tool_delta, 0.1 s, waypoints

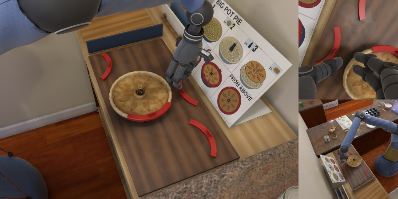R 114 693 650, -12 99 -5, -68 -12 -72, 22, tips 0 -23 177, 15 21 178, -15 21 178. Base. Camera 819, 0 78 63, 100 0 0

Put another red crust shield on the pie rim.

R498465522495498537499t500500500i500500500m500500500 B500500500
